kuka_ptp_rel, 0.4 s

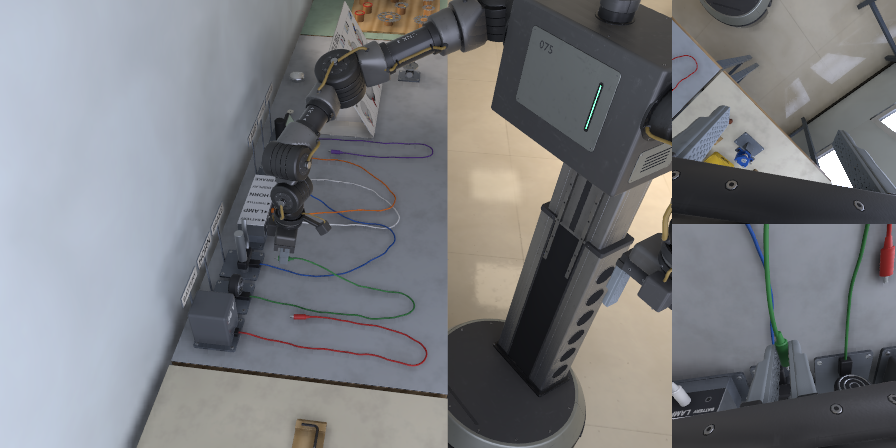R joints 72 20 -97 56 -67 -15 158, 630 -253 921, 12 -8 -99, 54 84 0, 11. L joints -18 134 21 114 -68 36 136, 417 453 1331, 0 0 -100, 0 100 0, 110. Torso joints 920. Camera 993 658 1956, -35 -63 -69, -87 48 0

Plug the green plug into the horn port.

R: PTP_REL {A1 0.51, A2 14.19, A3 -0.11, A4 16.83, A5 -0.42, A6 -2.11, A7 4.10}
R: GRIP(0.5)
L: PTP_REL {A1 0.01, A2 0.03, A3 -0.07, A4 -0.21, A5 -0.05, A6 0.11, A7 -0.22}
SET_torso({t1 -0.9})
